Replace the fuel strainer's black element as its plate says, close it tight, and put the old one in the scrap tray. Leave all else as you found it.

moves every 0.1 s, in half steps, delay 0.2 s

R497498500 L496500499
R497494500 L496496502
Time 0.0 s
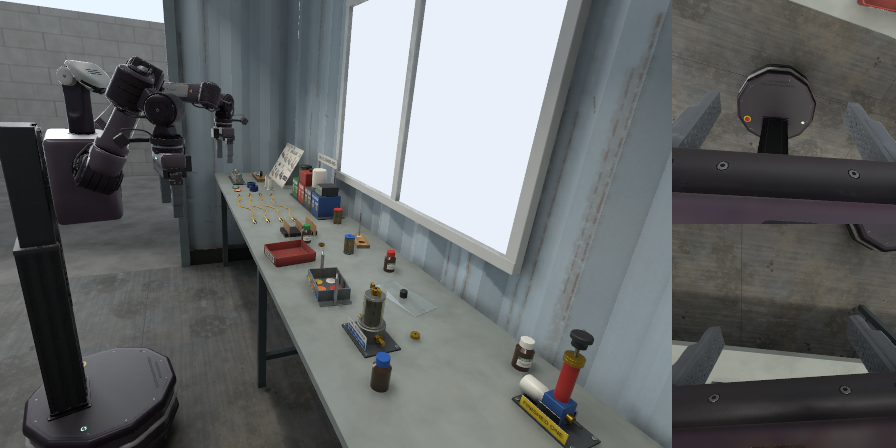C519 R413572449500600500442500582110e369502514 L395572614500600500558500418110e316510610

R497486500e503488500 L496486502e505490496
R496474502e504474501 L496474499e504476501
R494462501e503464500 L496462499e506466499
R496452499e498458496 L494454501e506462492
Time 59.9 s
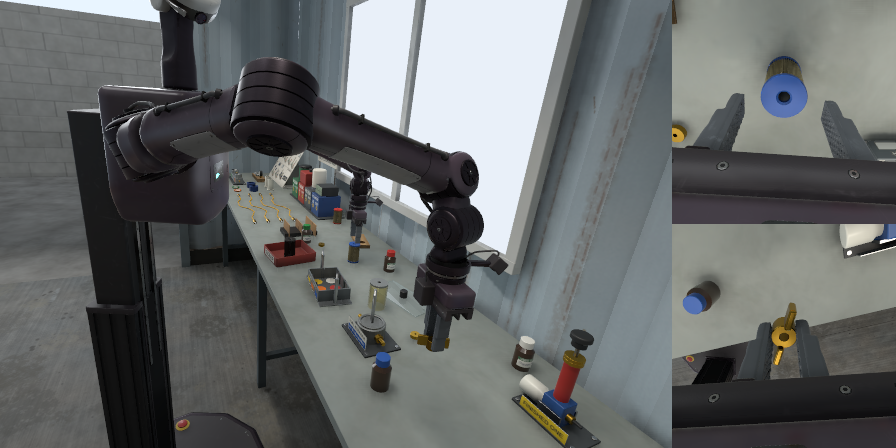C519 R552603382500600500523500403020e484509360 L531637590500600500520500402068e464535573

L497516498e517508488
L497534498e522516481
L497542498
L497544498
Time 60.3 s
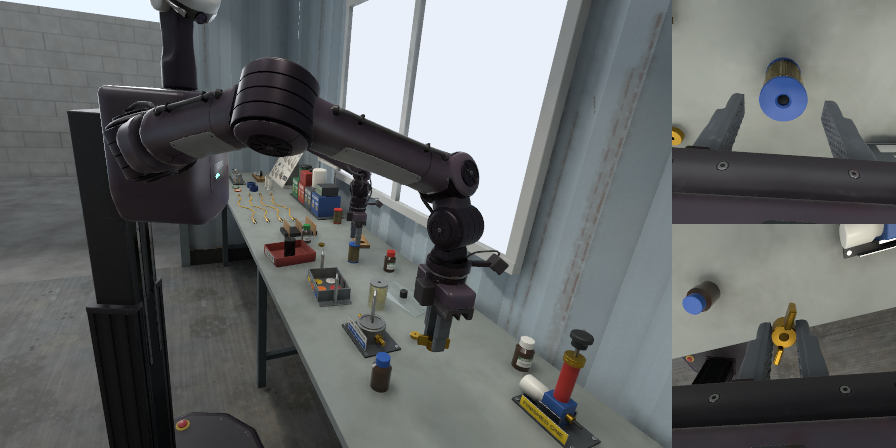C519 R552603382500600500523500403020e484509360 L531641590500600500520500402068e466537572

L496542499
L497534498
L497518498
hold
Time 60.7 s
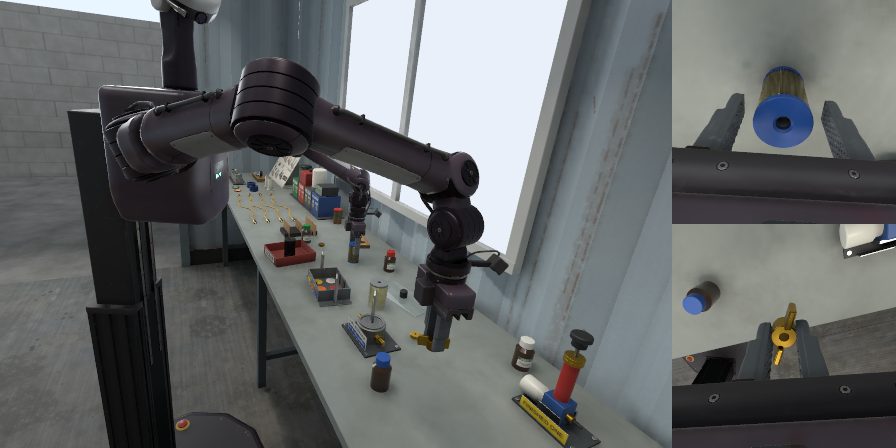C519 R553603382500600500523500403020e484509360 L531651590500600500520500402068e468543569

hold
L496496499500500500460
L496496499500500500460
L497498498500500500460
hold
L496498499500500500460
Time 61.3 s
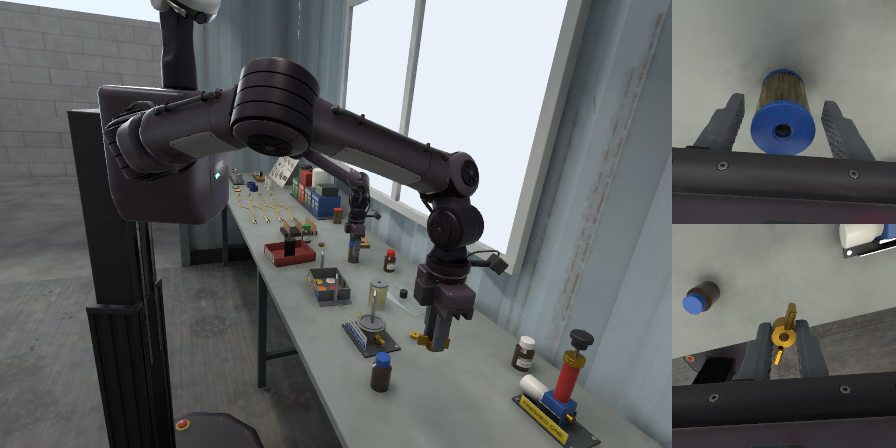C519 R552603382500600500523500403020e484509360 L531652590500600500520500402068e469543568

L496496499500500500460
L496496499500500500490
L497496498500500500490
L497498498500500500490
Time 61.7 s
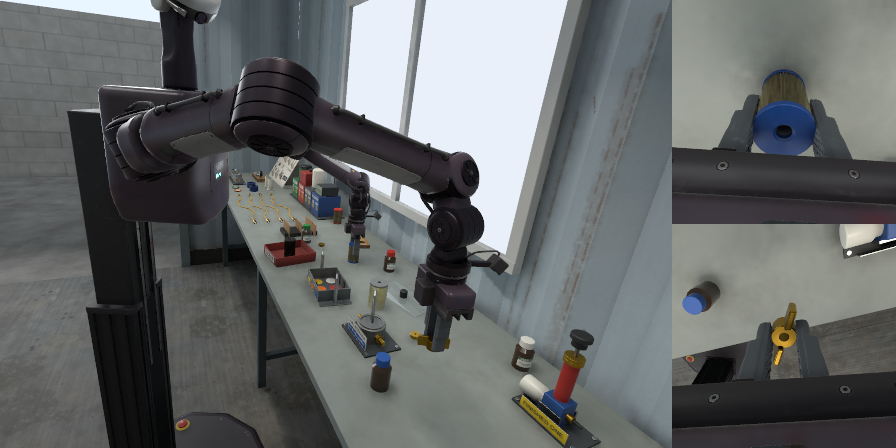C519 R552603382500600500523500403020e484509360 L531652590500600499520499402042e469543568

hold
hold
L497496498
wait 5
L494496498
hold
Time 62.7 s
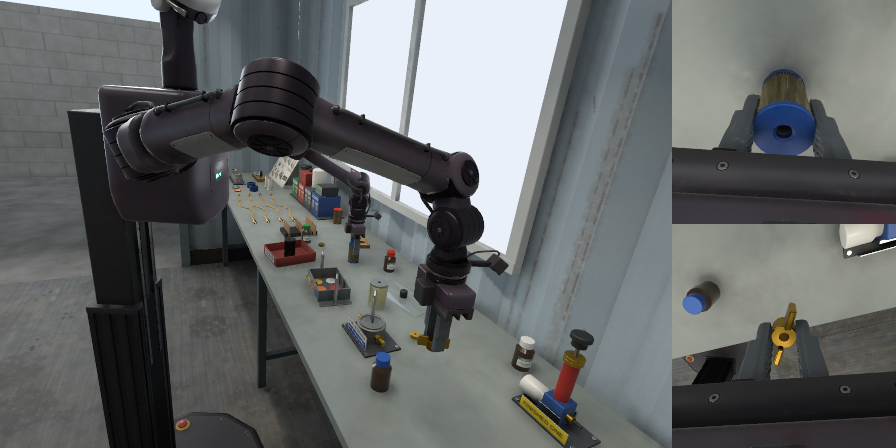C519 R552603382500600500523500403020e484509360 L531652590500600499519499402042e469543568

hold
hold
L497476498
L497452498
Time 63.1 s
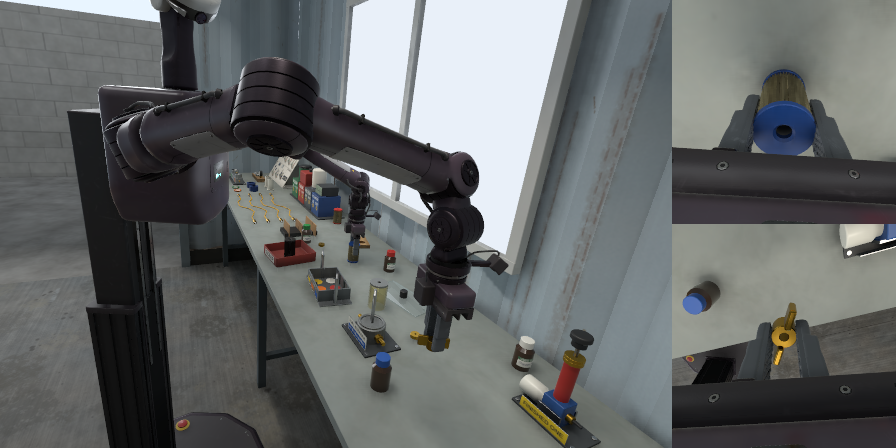C519 R552603382500600500523500403020e484509360 L531652590500600499520499402042e469543568

L496430499
L496418499
L497410498
L496408492502502501500e491454508
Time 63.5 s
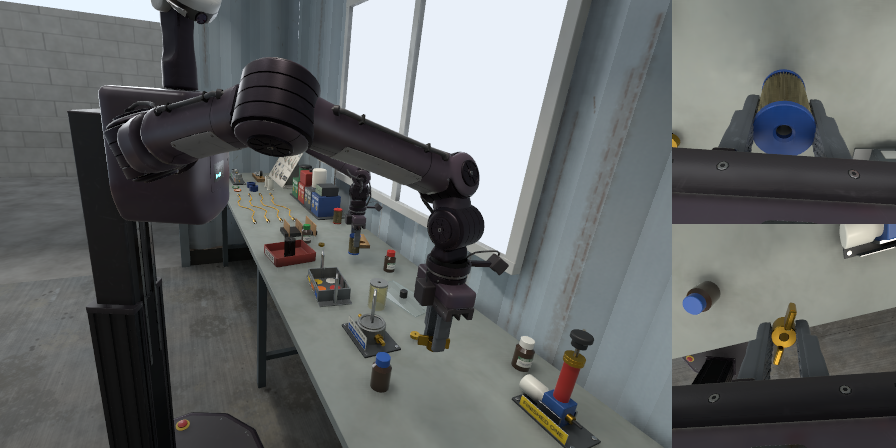C519 R552603382500600500523500403020e484509360 L531638590501600500519499402042e464535573

L497406480502504501500
L500406467500506500500
L499420444500508500500
L500440423500512500500e505466494
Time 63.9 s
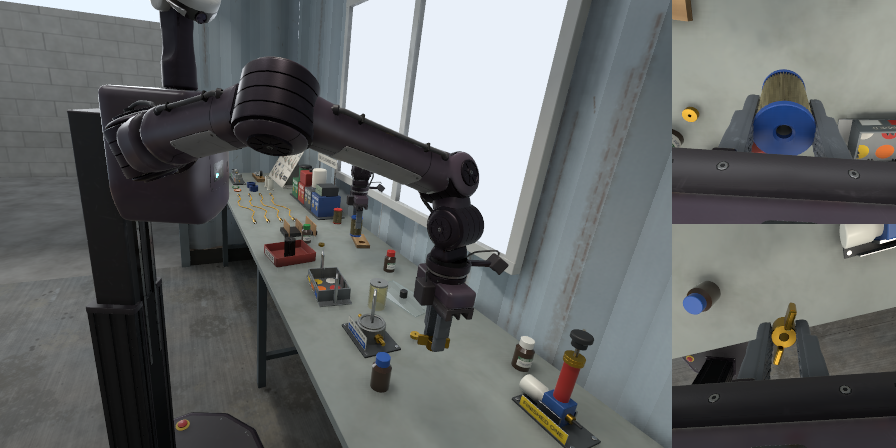C519 R553603382500600500523500403020e484509360 L531617587501600500517500401042e460526577

L501464406499516502500e515470486
L501482398499518502500e523484482
L502494397500518500500
L504498395500518500500e535490474
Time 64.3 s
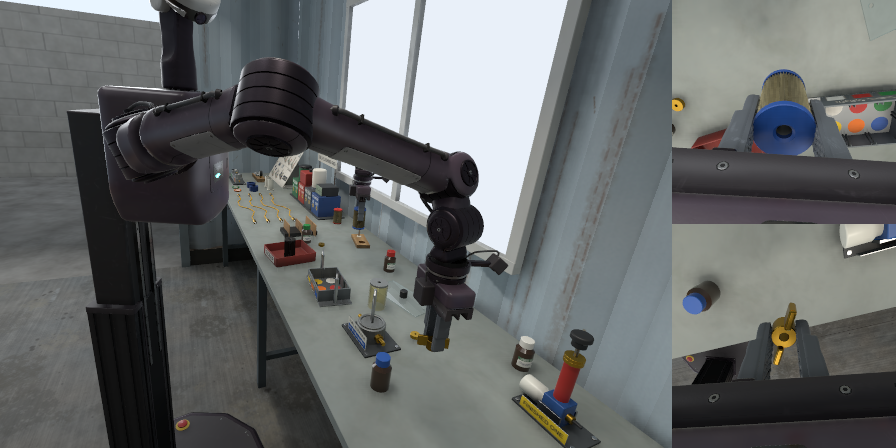C519 R552603382500600500523500403020e484509360 L531609567500600500505500400042e460520576

L502500397500518500500e540482467
L501498398498518499500e537484468
L500498397498516499500
L502498397500516500500
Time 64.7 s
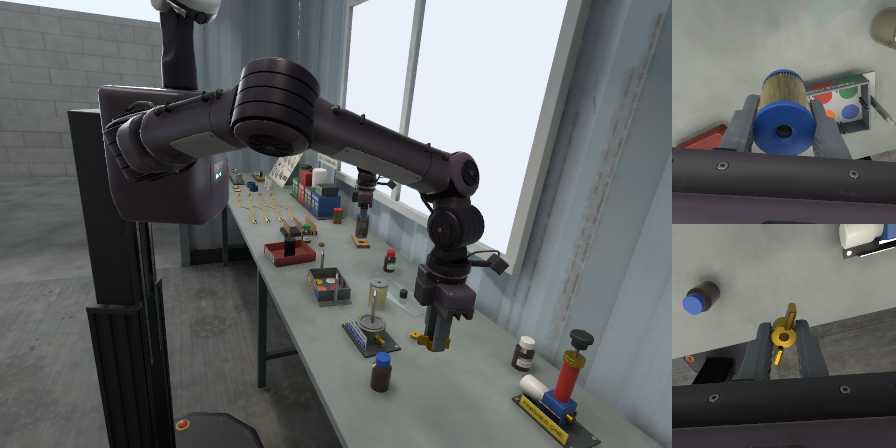C519 R553603382500600500523500403020e484509360 L533609544500600500491500400042e467517571

L502498397500518500500
L502498397500518500500
L503498400500518500500e546494442
L503498400498518499500
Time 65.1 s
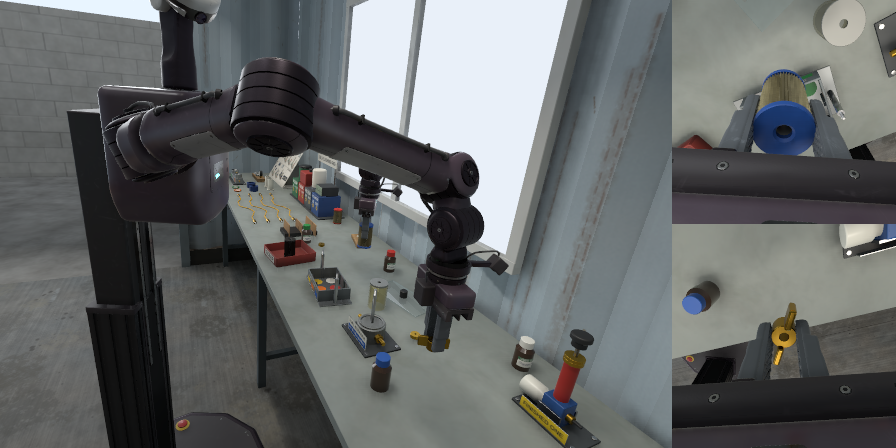C519 R553603382500600500523500403020e484509360 L534609521500600501478501402042e476517562

L501496398498518499500
L500498400499518502500
L503498400499518502500e539498422
L503500400498518499500e534482411
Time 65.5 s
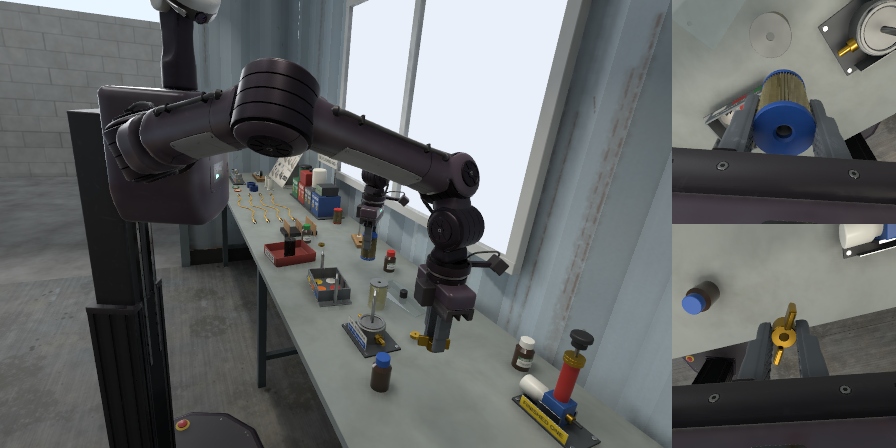C519 R552603382500600500523500403020e484509360 L535608498500600500465500406042e485516548

L503498400500518497500e529488412
L500496403500516500500e524500415
L500498417500514500500e518506423
L500498433498512499500e512506434
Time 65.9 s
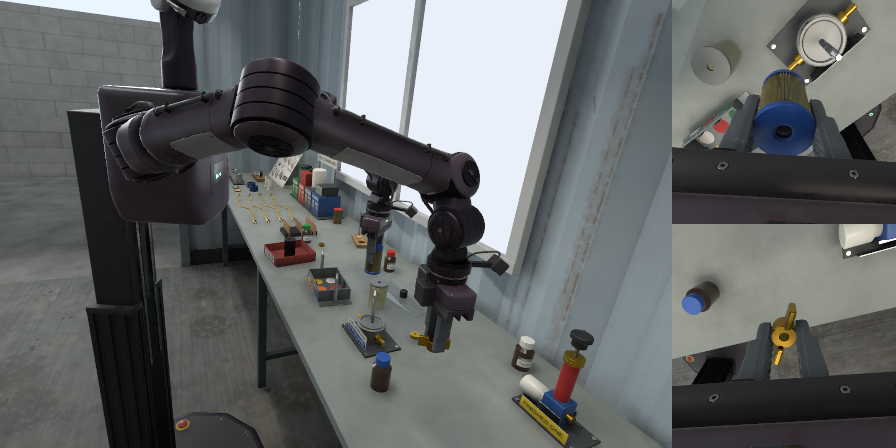C519 R553603382500600500523500403020e484509360 L536609473500600500451500413042e491514530

L500498457498508499500
L498498476500504500500
L497498490500502500500
hold
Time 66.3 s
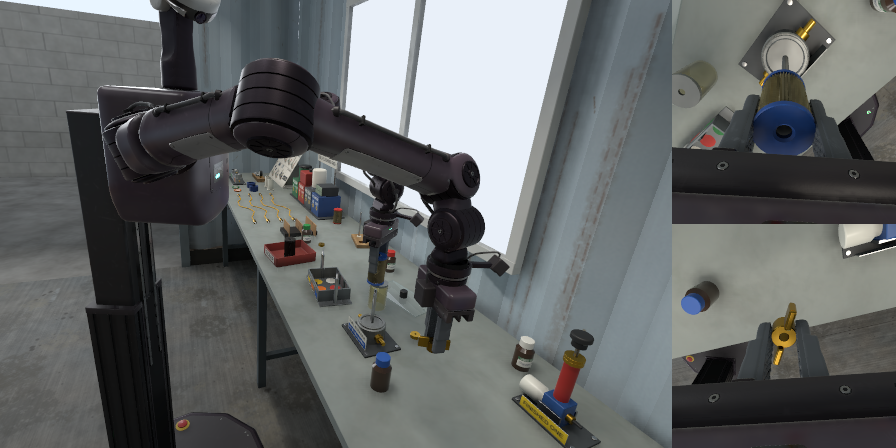C519 R553603382500600500523500403020e484509360 L537609464500600500447500415042e493514520

hold
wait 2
L498500506
L497500508
hold
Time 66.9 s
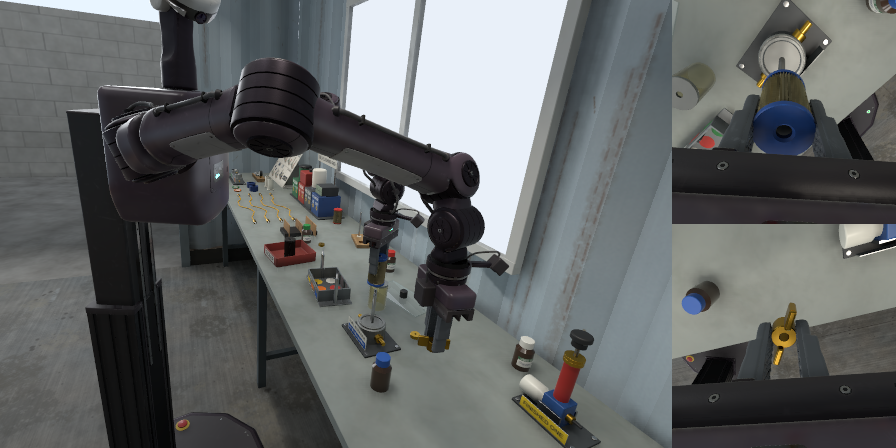C519 R553603382500600500523500403020e484509360 L537609464500600500446500416042e493514519

hold
L499512502
L500526503
L499530502
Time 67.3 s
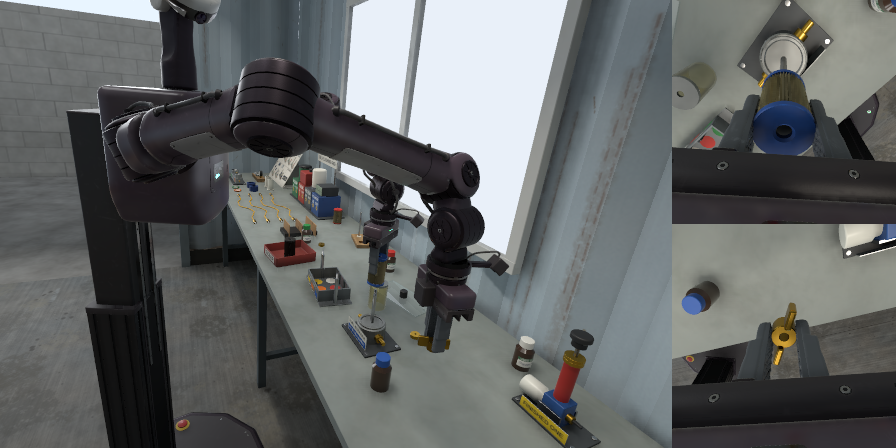C519 R552603382500600500523500403020e484509360 L537610465500600500446500416042e493515520

L499528502498500499500
L498534503
L496544505
L496554502
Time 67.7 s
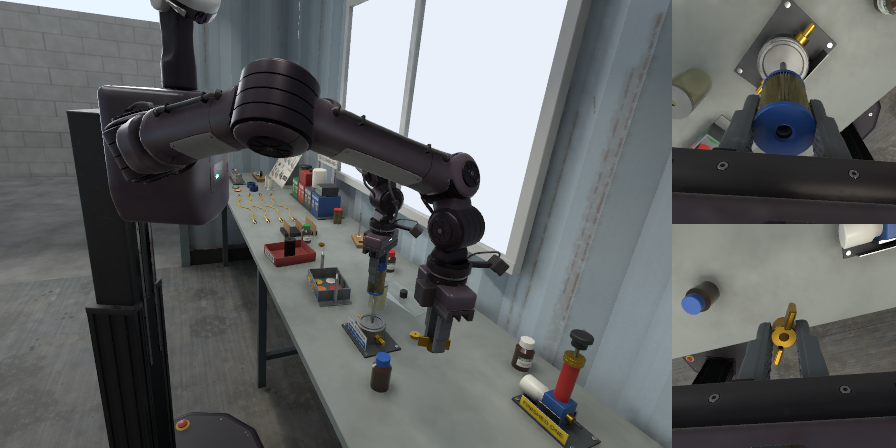C519 R553603382500600500523500403020e484509360 L537617465500600500447500416042e494520519

L496558502
L496556502e503534482
L496550502e502530481
L497540500e503526480
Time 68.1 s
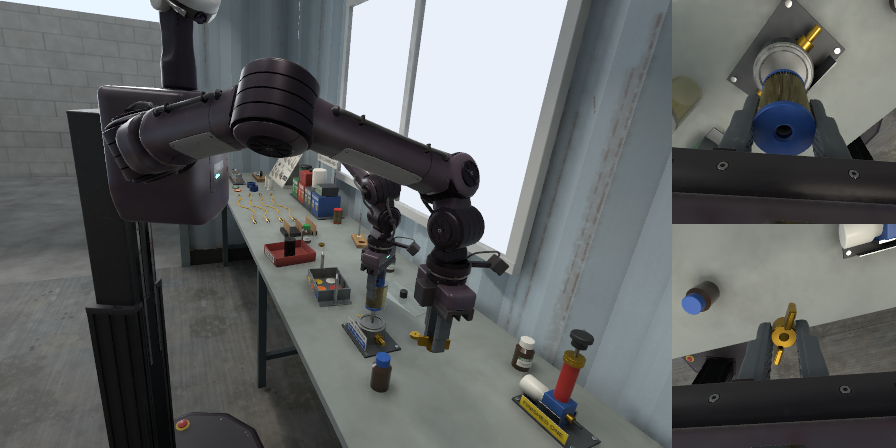C519 R553603382500600500523500403020e484509360 L537632465500600500447500415042e494527517

L497528500
L498522503
L498520503
L496512502
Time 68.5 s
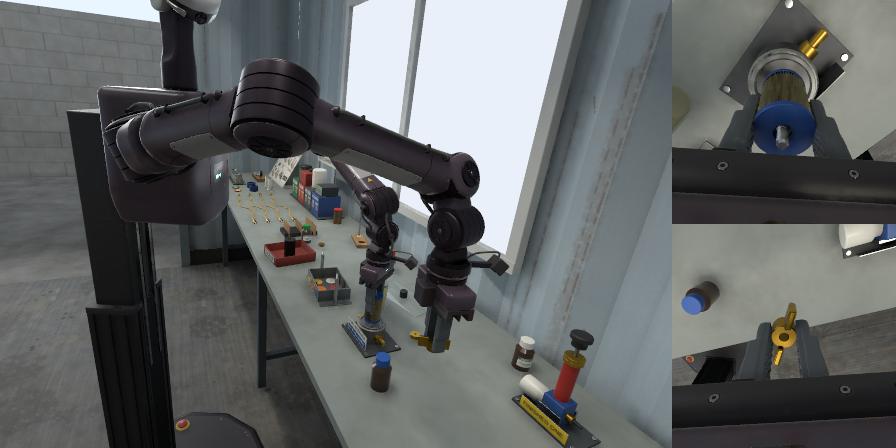C519 R553603382500600500523500403020e484509360 L537638464500600500447500416042e494531515

hold
hold
L496500502500500500526
hold
hold
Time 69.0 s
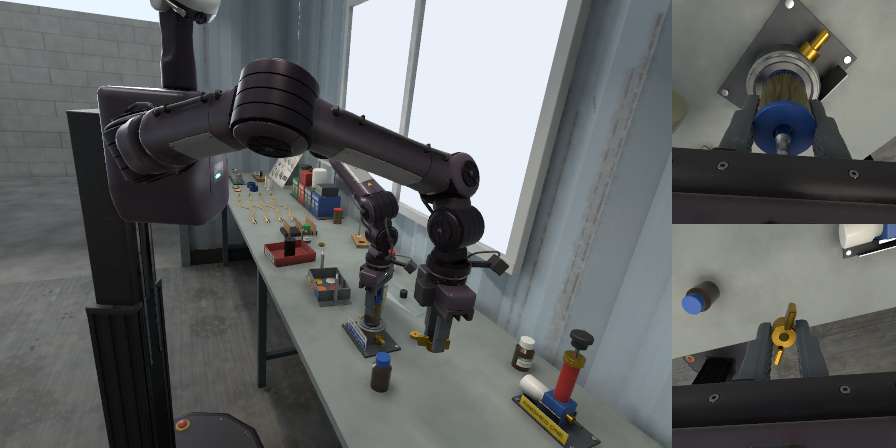C519 R553603382500600500523500403020e484509360 L537639464500600500447500415042e494532514

hold
L498498503
hold
L498486503
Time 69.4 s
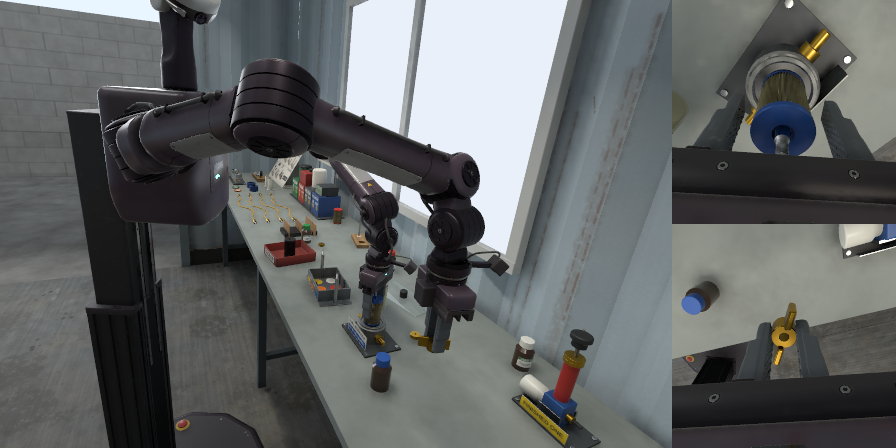C519 R553603382500600500523500403020e484509360 L537640464500600500446500416068e494533514

L498462503
L498440503
L496424502
L498422509
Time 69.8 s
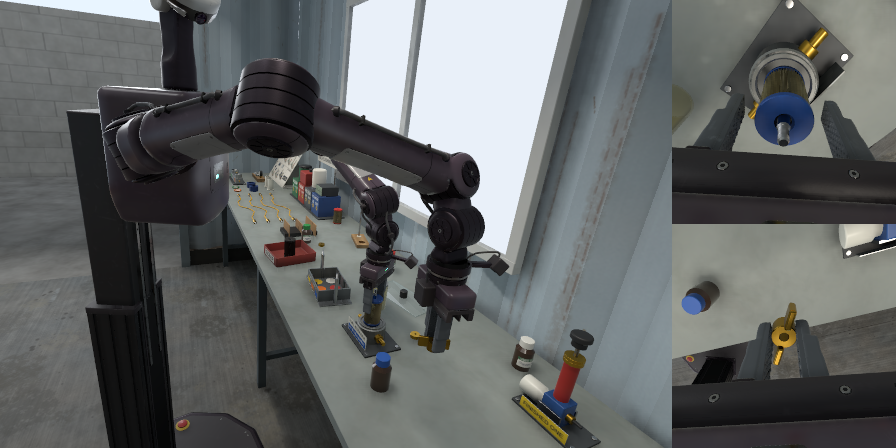C519 R553603382500600500523500403020e484509360 L537632465501600500446500416068e494528517

L500434523e496462515
L507452548e494466528
L514470578e492480544
L518486599500500500512e488486556
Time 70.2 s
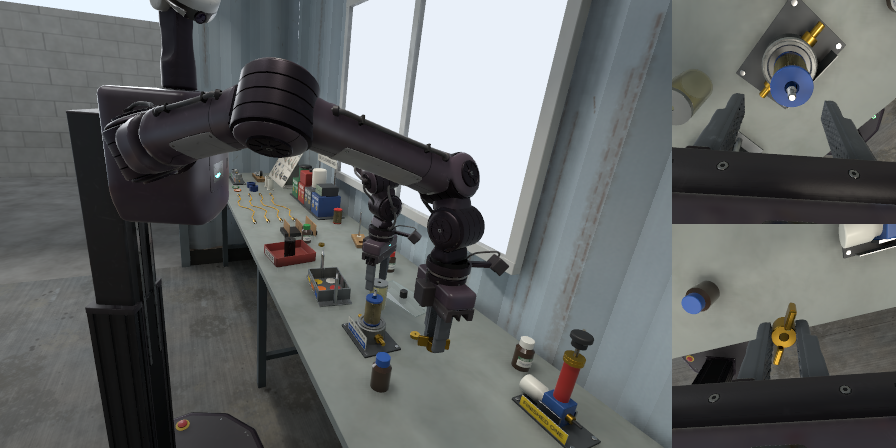C519 R552603382500600500523500403020e484509360 L538618470501600500447500415068e493519523

L520494607
L519508604
L517526598
L514548581
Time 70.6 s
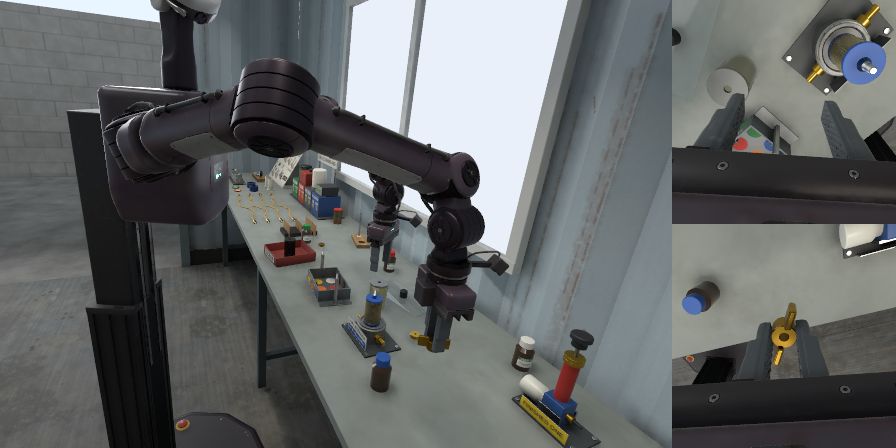C519 R553603382500600500523500403020e484509360 L544618495501600500447500415080e490517537

L511568558
L507572538
L502556517500500500500
L496532505e508518486
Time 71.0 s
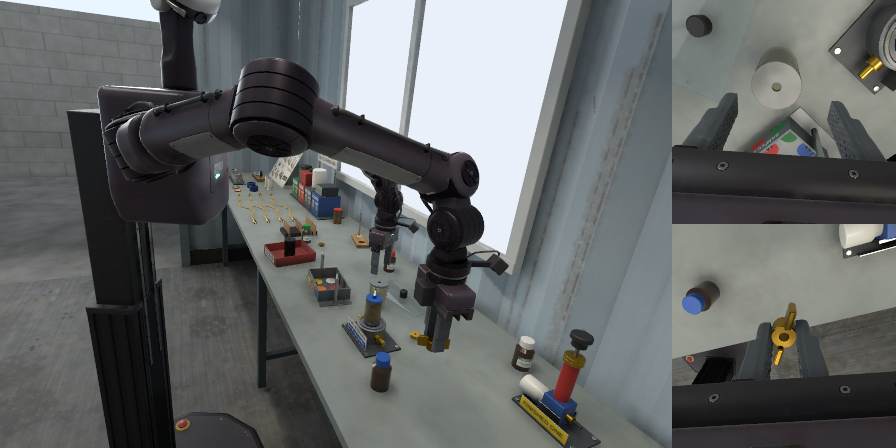C519 R553603382500600500523500403020e484509360 L546631506500600500447500415080e489525541

L494510501
hold
hold
hold
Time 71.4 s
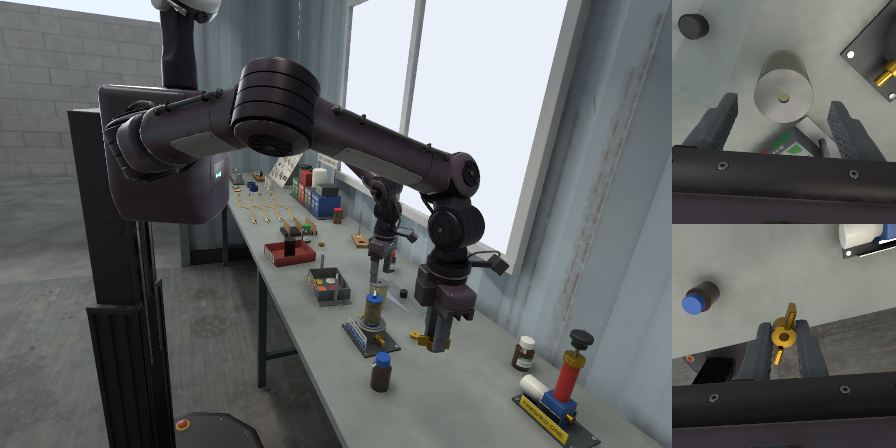C519 R552603382500600500523500403020e484509360 L546635506500600500446500416080e490527540

L499516502
L499536502
L497546500e505546484
L497544500e505544484
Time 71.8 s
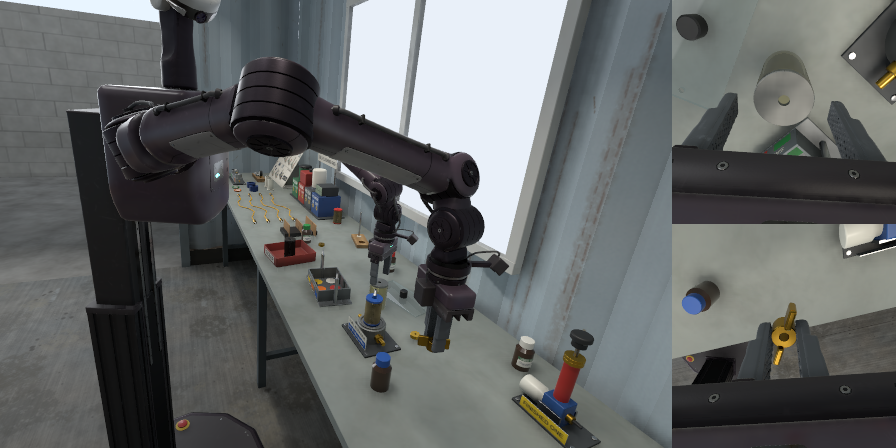C519 R553603382500600500523500403020e484509360 L546640506500600500446500416080e490529538

L496542502e504536481
L498534503e504530481
L497518500
hold
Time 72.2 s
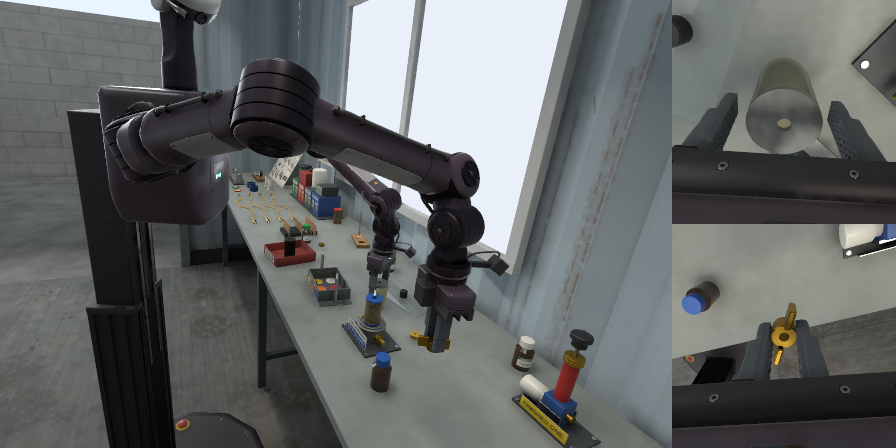C519 R553603382500600500523500403020e484509360 L546649506500600500447500415080e491537536

hold
L498498503500500500460
L498498503500500500460
L496498502500500500460
L497498500
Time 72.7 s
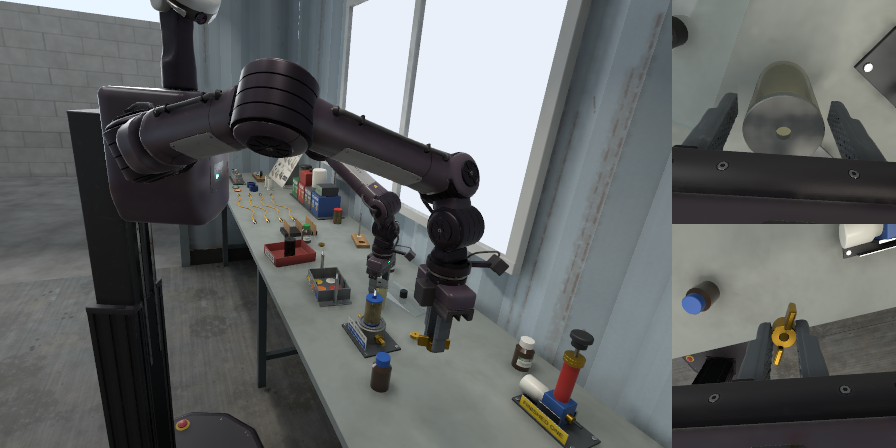C519 R552603382500600500523500403020e484509360 L546649506500600500447500415080e491537536

L497498500500500500460
L497498500500500500490
L496498502500500500490
L496498502500500500490
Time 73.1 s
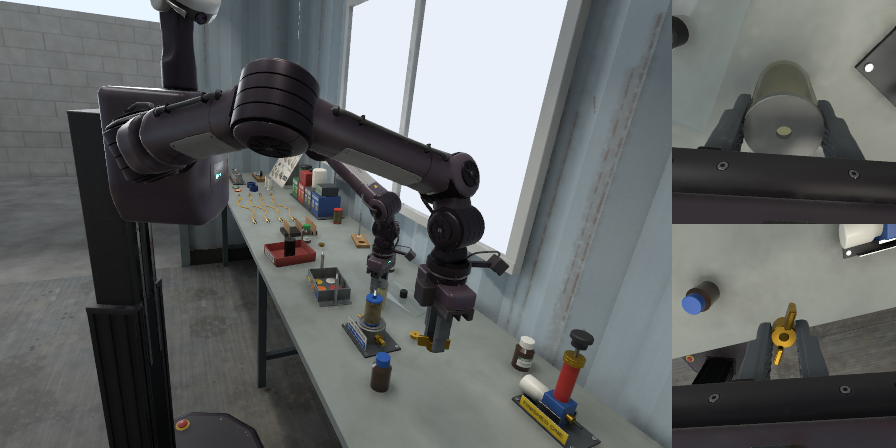C519 R553603382500600500523500403020e484509360 L546649506500600500446500416057e491537536

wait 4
L497476500
L497450500
L498428503
L496418502
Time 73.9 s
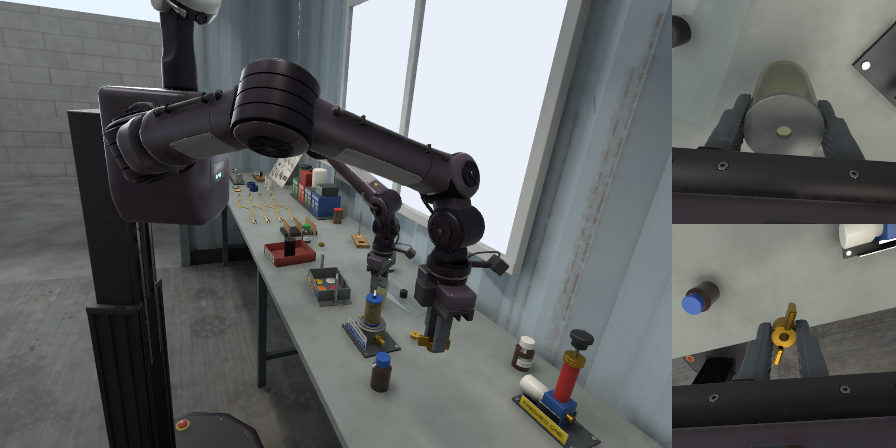C519 R553603382500600500523500403020e484509360 L546644506500600500446500416057e490534538

L496410499
L495406496e495448506
L493404482e497450498
L490408467e498454489
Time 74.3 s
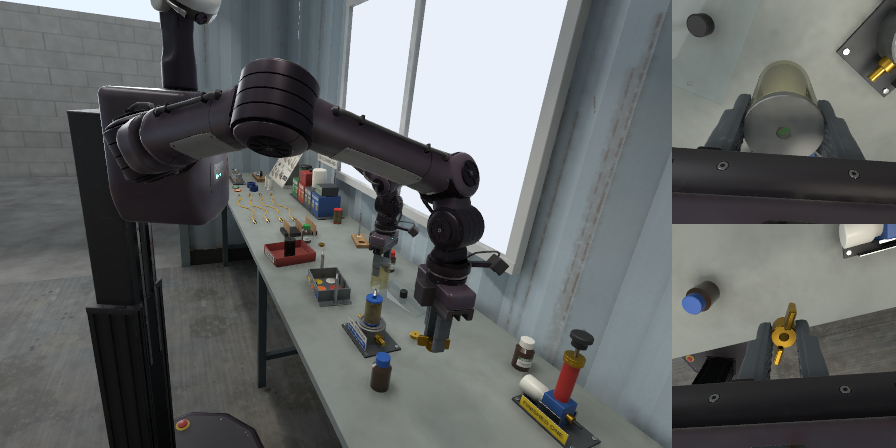C519 R552603382500600500523500403020e484509360 L546625506500600500446500416057e488523542

L485424444e504466475
L480444420e511478458
L477468408e516490445
L476486402e519500434
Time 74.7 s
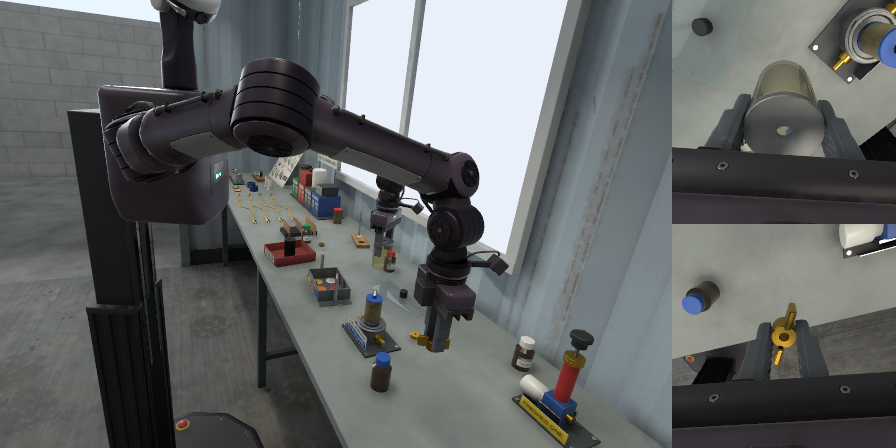C519 R552603382500600500523500403020e484509360 L543607491500600500447500415057e489515539

L476496402e518508433
L477498408e513502432
L481500428e508492436
L486498452e504494455
